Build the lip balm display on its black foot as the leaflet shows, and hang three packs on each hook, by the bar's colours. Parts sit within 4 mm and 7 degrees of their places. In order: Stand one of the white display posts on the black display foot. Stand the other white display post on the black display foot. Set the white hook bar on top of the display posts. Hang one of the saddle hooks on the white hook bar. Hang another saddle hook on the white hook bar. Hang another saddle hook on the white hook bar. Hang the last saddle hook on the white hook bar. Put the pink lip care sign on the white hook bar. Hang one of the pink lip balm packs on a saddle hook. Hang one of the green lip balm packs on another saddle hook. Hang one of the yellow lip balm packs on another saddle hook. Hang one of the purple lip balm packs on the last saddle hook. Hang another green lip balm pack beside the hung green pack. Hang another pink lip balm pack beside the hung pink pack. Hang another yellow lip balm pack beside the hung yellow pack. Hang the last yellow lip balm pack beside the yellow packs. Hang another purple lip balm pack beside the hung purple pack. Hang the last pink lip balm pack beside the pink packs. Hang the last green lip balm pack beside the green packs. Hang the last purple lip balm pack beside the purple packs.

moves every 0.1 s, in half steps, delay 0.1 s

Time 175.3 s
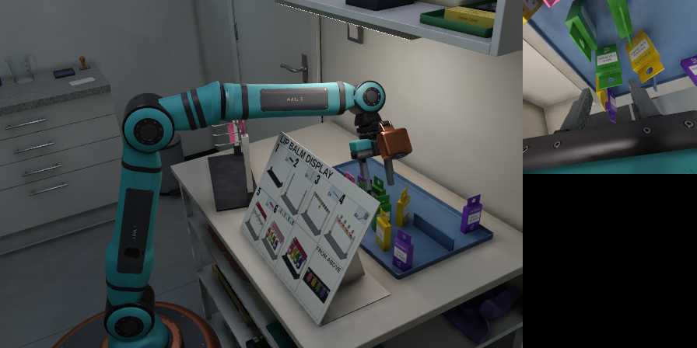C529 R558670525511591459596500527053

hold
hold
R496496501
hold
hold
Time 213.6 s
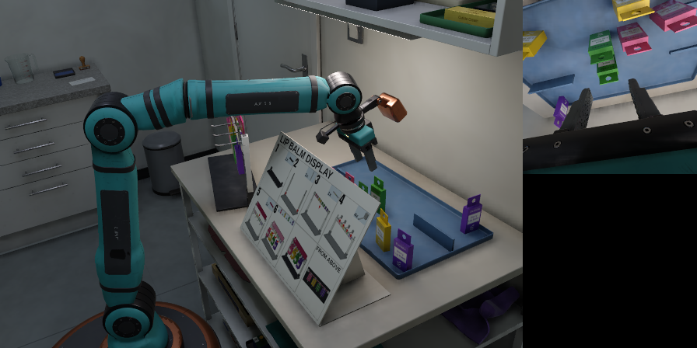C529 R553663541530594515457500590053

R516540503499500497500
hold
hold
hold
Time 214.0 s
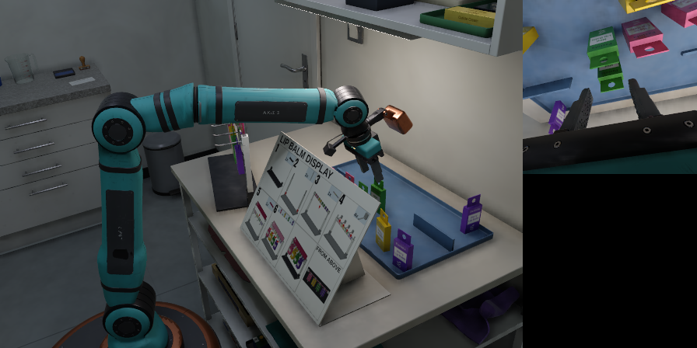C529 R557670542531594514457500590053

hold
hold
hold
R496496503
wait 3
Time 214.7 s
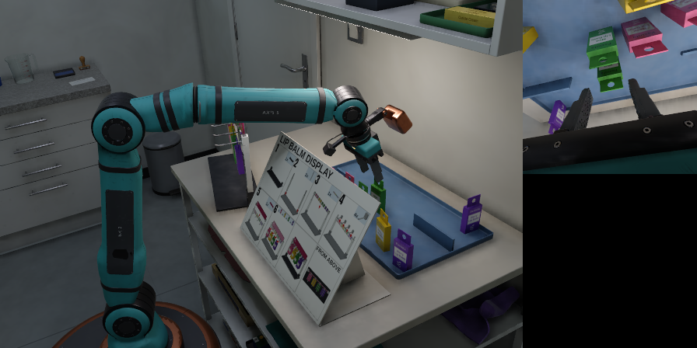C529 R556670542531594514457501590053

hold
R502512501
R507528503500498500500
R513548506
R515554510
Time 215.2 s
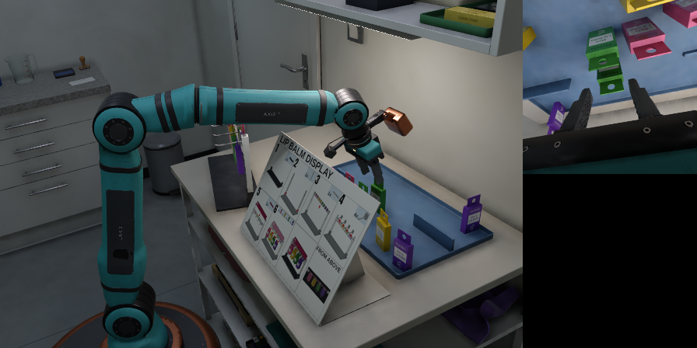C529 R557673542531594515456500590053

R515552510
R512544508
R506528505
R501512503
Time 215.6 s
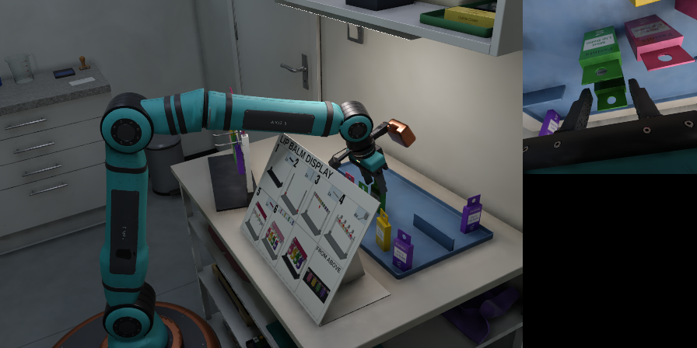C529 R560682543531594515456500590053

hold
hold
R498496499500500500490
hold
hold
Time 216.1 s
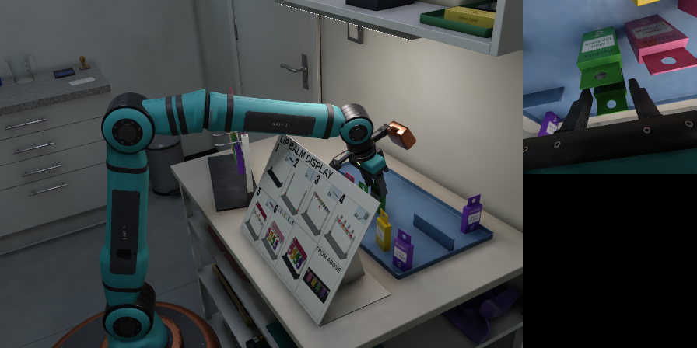C529 R560683544531594515456500590048

hold
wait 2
R497476501
R497450501
R497418501
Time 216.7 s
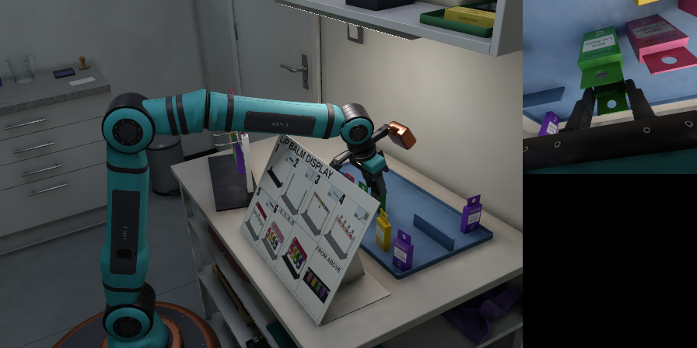C529 R560682543531594515456500590045

R493398501
R477390502
R458388504
R436390504
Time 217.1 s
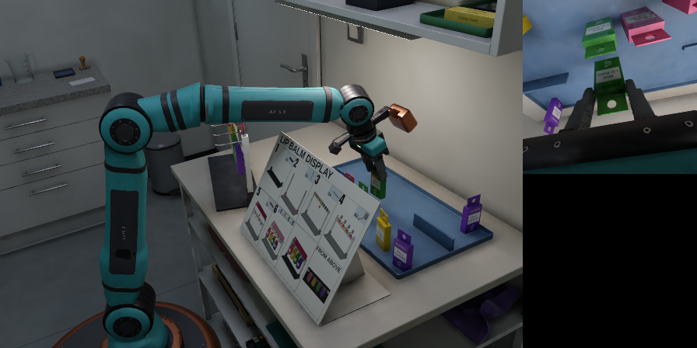C529 R560668544531594515456500590045

R421390506500502500500
R411394505
R405396507498502499500
R402398506498502499500
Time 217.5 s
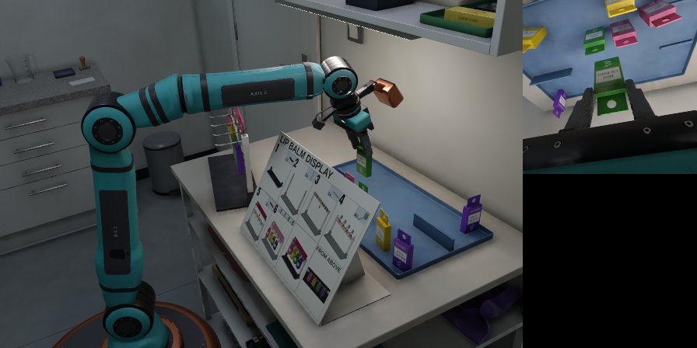C529 R548650544531594515457500590045

R397398506
R395398508
R392400509500502500500
R388406514
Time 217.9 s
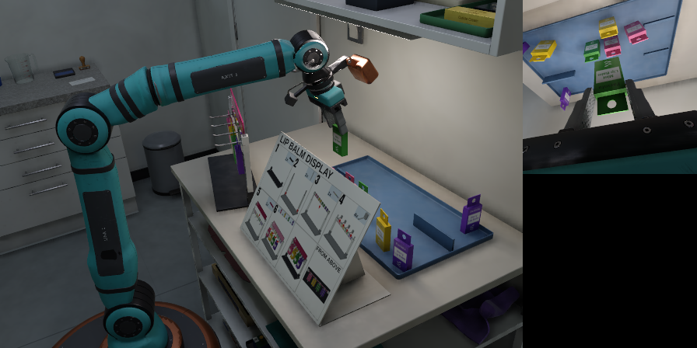C529 R532633545532594514458501591045

R382412516500504500500
R376422520500506500500
R374432526499506502500
R370446532499508502500
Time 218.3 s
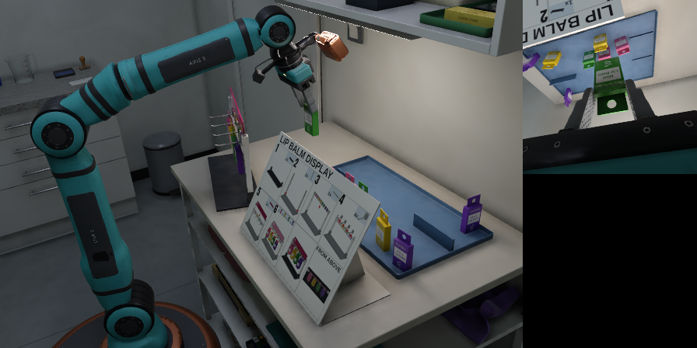C529 R513618548532594513460501591045

R367458536501508503500
R364470541502510501500
R363478542502510501500
R364490546502510501500
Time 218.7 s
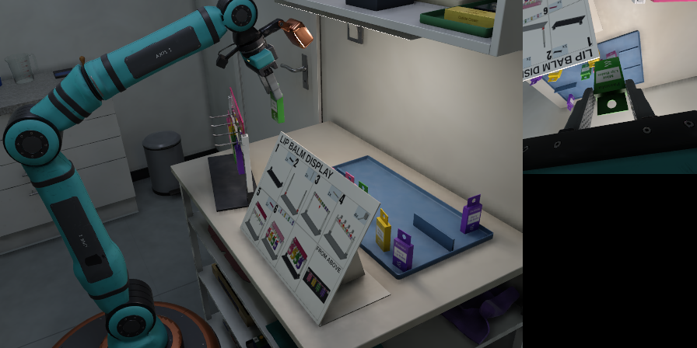C529 R491610554532594511464501593045

R365498549502510501500
R367508553502512501500
R369514553502512501500
R373526557504512501500
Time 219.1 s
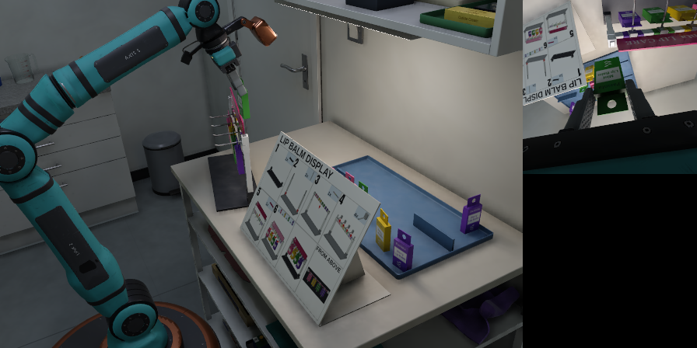C529 R469610562533594510470501595045

R381538559504510501500
R392556562503510503500
R405576565501510502500
R427596565500508502500
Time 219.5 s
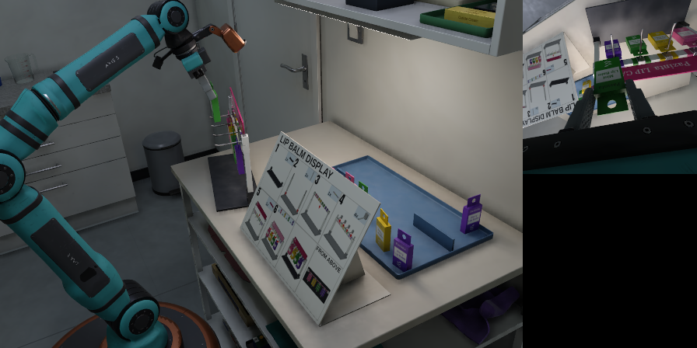C529 R448616572534594508477500597045

R447612562500506502500
R469622559500504502500
R483626554502504500500
R493622549
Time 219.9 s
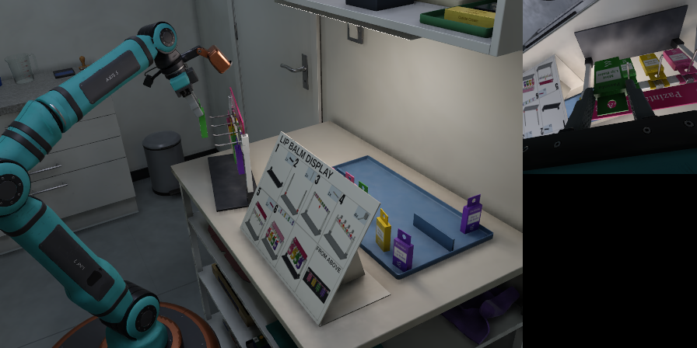C529 R438633582534594506481500598045

R496614544500502500500
R500596535
R504578523500502500500
R504548513
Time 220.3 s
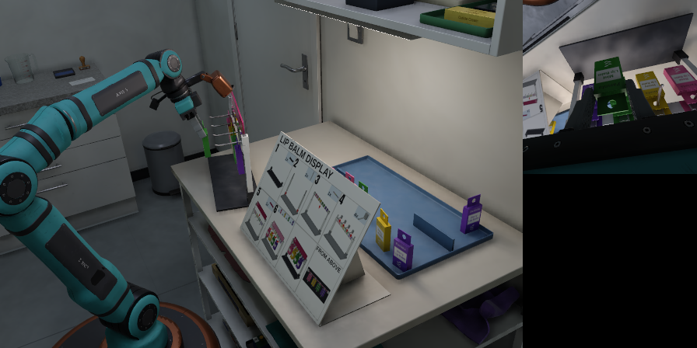C529 R437653590534594506483500599045

R501524504
hold
hold
hold
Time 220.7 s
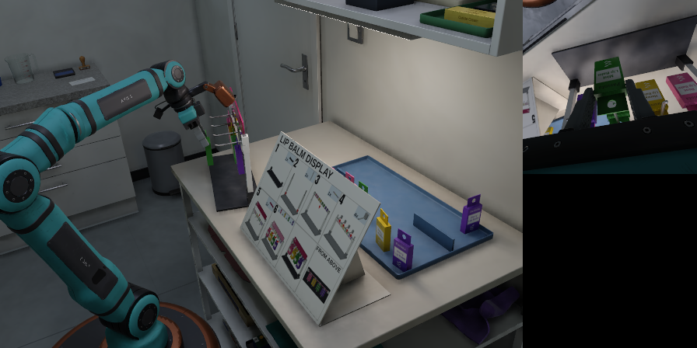C529 R438659591534594506483500599045

hold
hold
R498498498
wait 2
R516498501
R534498502
R556502507
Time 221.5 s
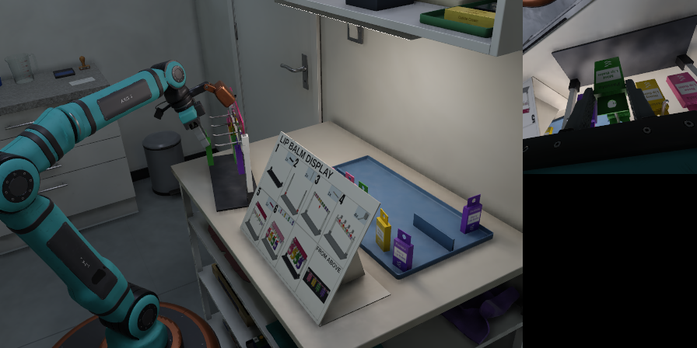C529 R439659591534594506483500599045

R567504509
R569506512
R559506508
R538504504
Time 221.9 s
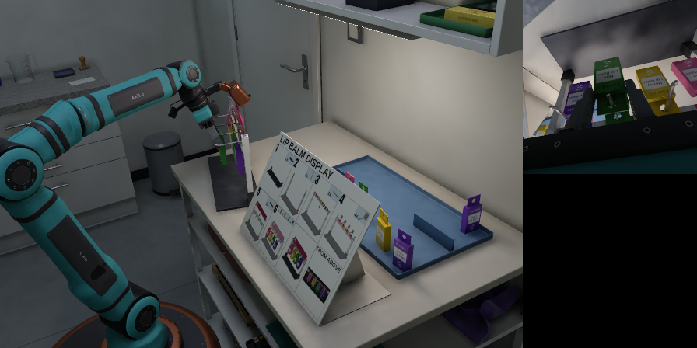C529 R450660593534594506483500599045

R518502501
hold
hold
hold
R498498500500500500508
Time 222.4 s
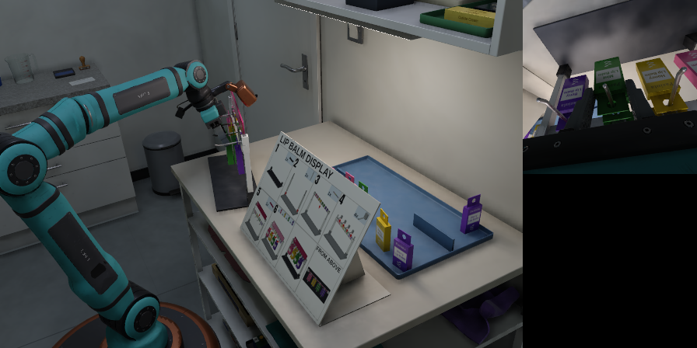C529 R454661593534594506483500599045

hold
hold
hold
hold
hold
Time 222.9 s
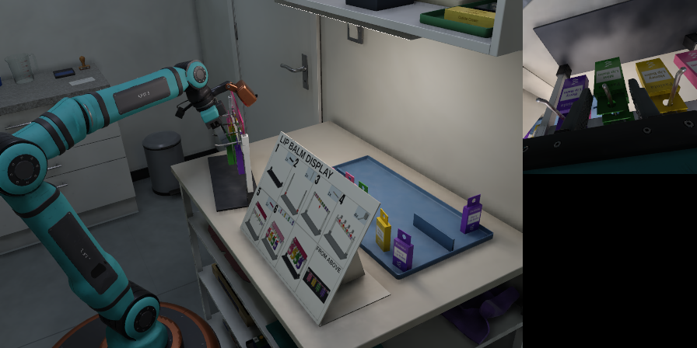C529 R454661594534594506483500599053

R481498495
R463496492
R456486486500500502500
R465470482499498504500
R484440475499496508500
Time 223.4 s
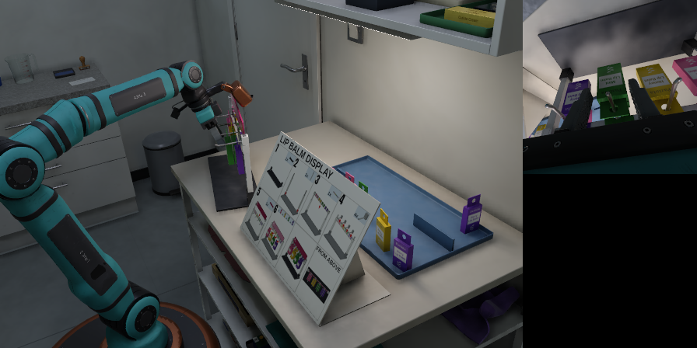C529 R450660593534594506483500599053

R501410468496496511500
R519386461495494517500
R536380458494492521500
R560388463493488527500
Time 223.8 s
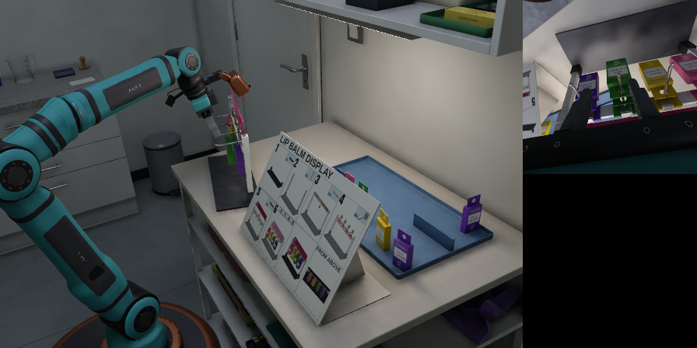C529 R449648588528596505481500598053

R578404467492486531500
R601430471492484535500
R614456473492482533500
R622490469493482527500
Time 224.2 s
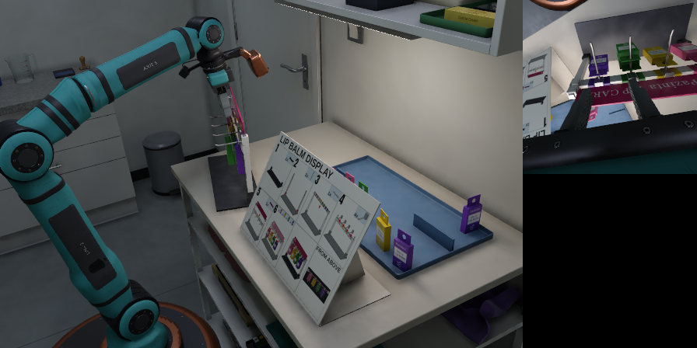C529 R460631582511599503474500596053

R625520467494482519500
R622544463496484511500
R618560462498484506500
R611570462499484502500
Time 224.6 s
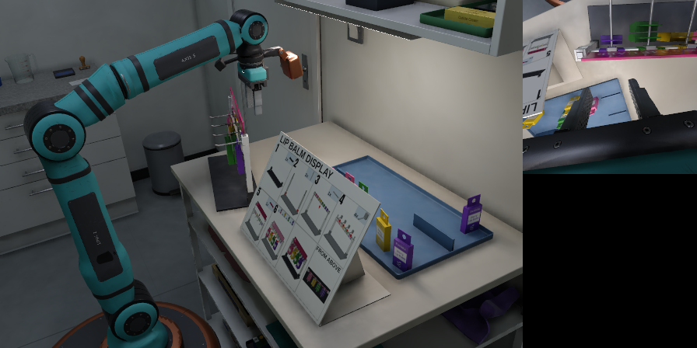C529 R481632577497600500464499593053

R609576461499484497500
R605580461500486496500
R604580463500486496500
R597582466500488496500
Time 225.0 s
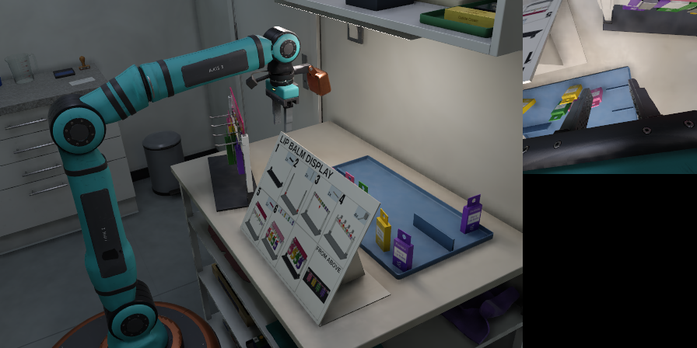C529 R500644571497600499455499589053

R594580470500488496500
R588580473501488494500
R580578477500490496500
R563572484500492496500
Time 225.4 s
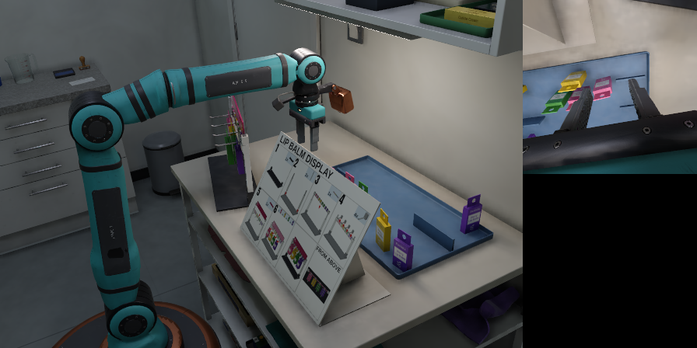C529 R516658566498600500449500586053

R546560491
R525536497
R510516499
hold
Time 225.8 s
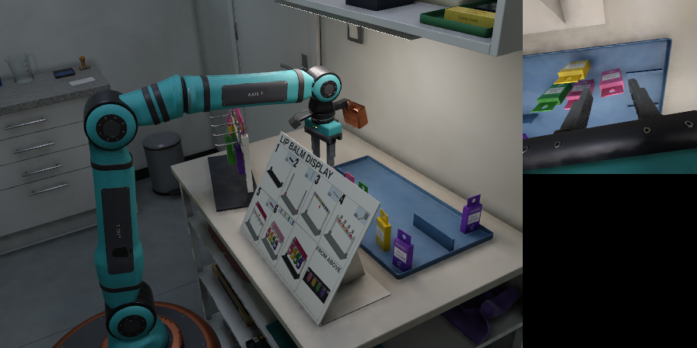C529 R526669563500600500446500584053

R497498501
hold
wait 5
R501514506
R506532509500498500500
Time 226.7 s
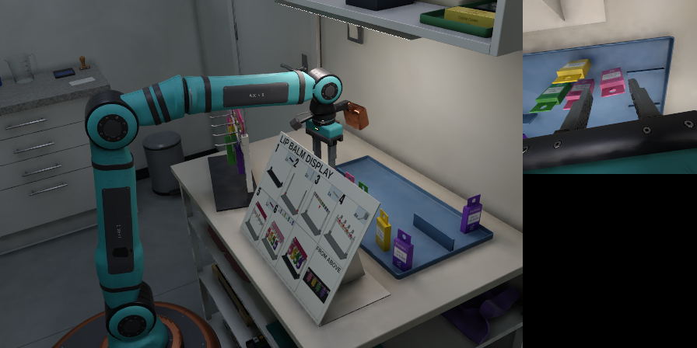C529 R526670564500600500446500584053

R513550513
R516558513
R514556511
R512548508
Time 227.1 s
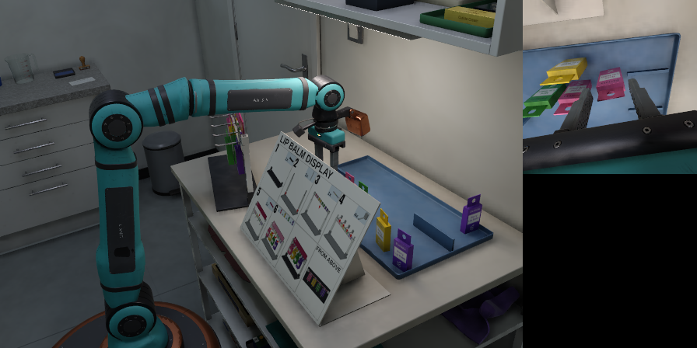C529 R528677565500600500445500584053

R507530504
hold
R499500502
hold
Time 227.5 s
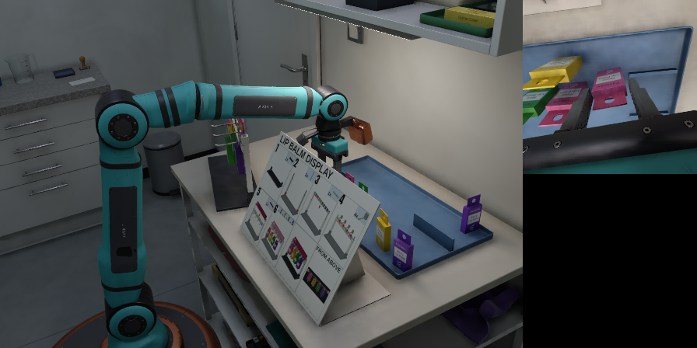C529 R530684566500600500445500584053

hold
R497498501500500500491
hold
hold
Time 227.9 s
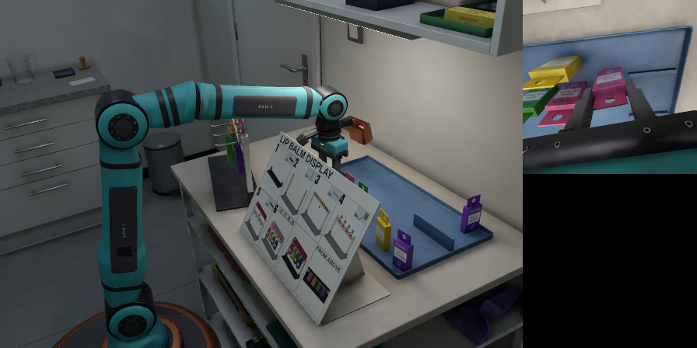C529 R530684566500600500445500584045

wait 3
R501482503500504500500
R503468509500510500500
R509458523501524498500
R512460533500534500500
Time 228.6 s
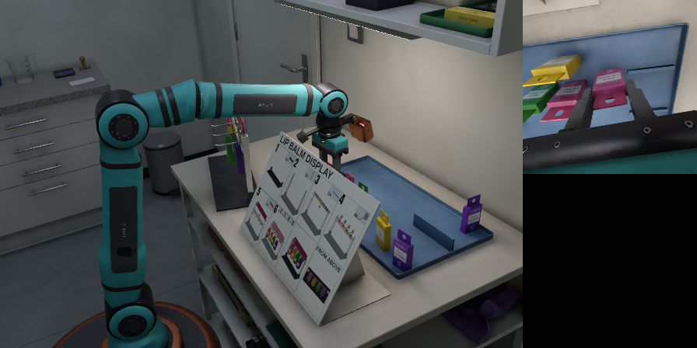C529 R531681567500600500448500585045

R518466541500544500500
R519478543500546500500
R516502539500542500500
R512522534500534500500
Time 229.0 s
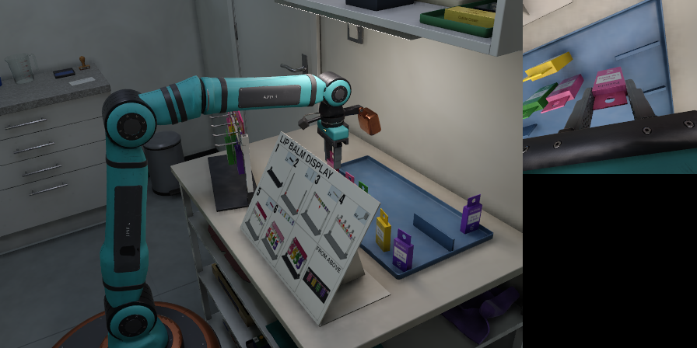C529 R534676574500600500470500596045

R507538521500522500500
R504542511
R499530504
R500514502
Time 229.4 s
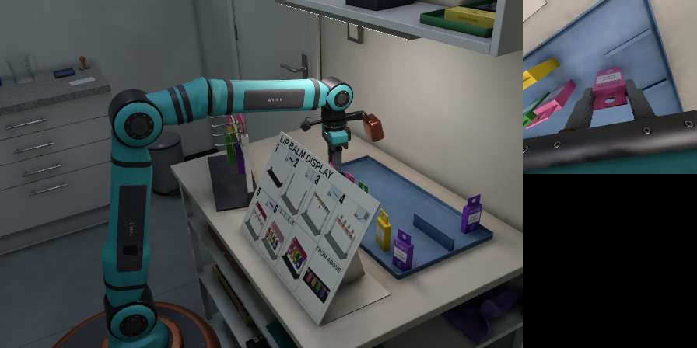C529 R535682577500600500483500599045

hold
R498498500
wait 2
R498498500500500500508
hold
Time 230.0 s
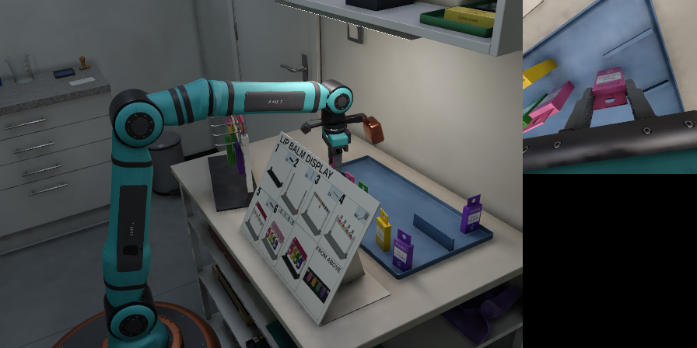C529 R535684578500600500483500598045

hold
hold
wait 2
R498498500502500490500
R498498500503500482500
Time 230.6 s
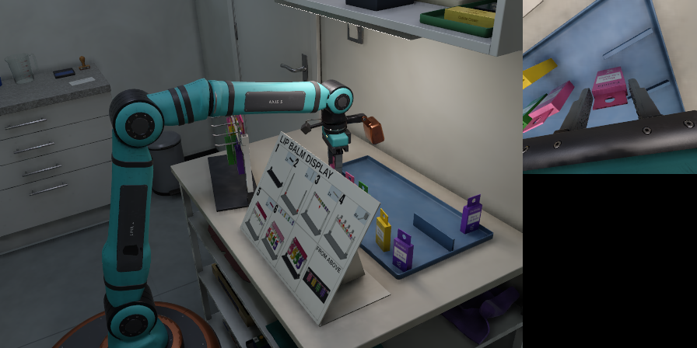C529 R536684578500600500483500598053

R496498499506500468500
R498498502507500461500
R498498502508500453500
R498496502509500451500
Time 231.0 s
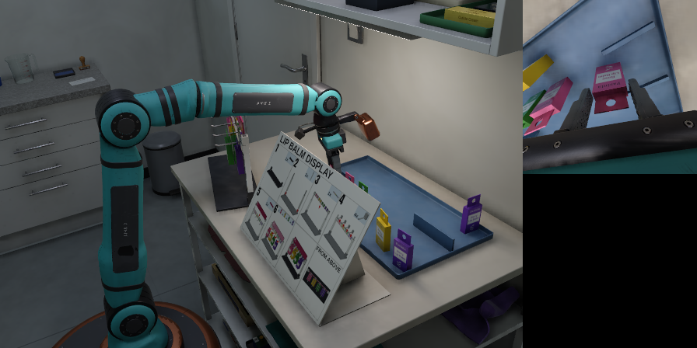C529 R536684578517598503483500599053

R498496500508500457500
R498496500506500467500
hold
hold
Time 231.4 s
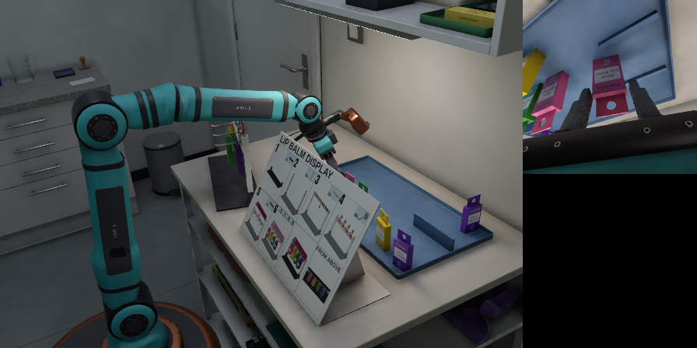C529 R535684578540592507483500599053

hold
R498496500500500498500
hold
hold
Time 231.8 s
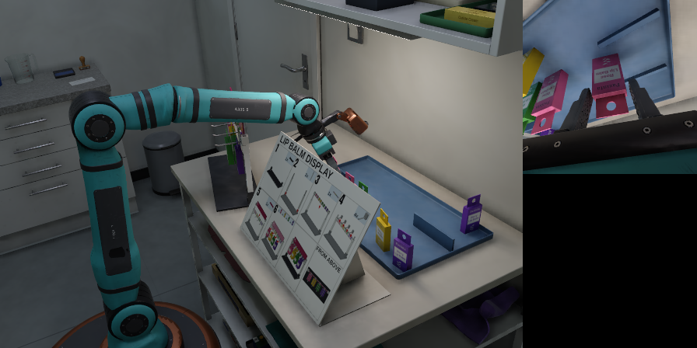C529 R536684578542591507483500599053

hold
R498498500500500500490
hold
hold
hold
